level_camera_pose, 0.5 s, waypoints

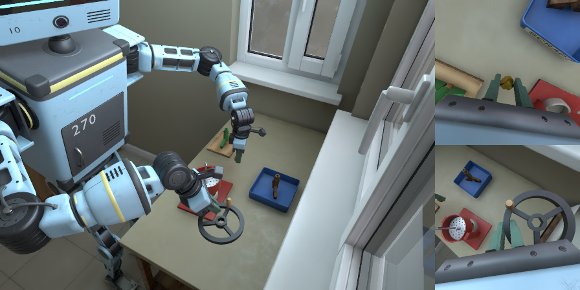R 5 641 494, 50 85 17, 32 0 -95, 13. L 107 806 880, 0 100 0, -21 0 -98, 29. Base. Camera 877, 1 64 77, 100 -2 0
R501660374550585517532500405013 L527702470500600500479500402029 B500500500

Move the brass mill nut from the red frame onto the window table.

R501660373550585517532500405000 L527714471501600499498500400000
